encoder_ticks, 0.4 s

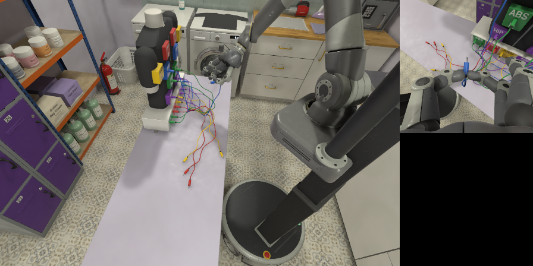R joints 25 36 18 114 31 56 -45, 549 106 274, 3 68 -74, 96 -21 -16, 3, tips 0 -15 159, 30 94 176, 0 11 161, -30 94 176. Torso joints 960. Base. Camera -99 689 887, 51 -39 -76, -58 -81 3
2328,2454,2251,3350,2400,2680,1541,3,0,-15,159,30,94,176,0,11,161,-30,94,176,960,0,0,2048

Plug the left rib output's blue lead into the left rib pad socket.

2265,2484,2192,3186,2393,2719,1742,0,0,5,145,30,94,176,0,-19,138,-30,94,176,960,0,0,2048
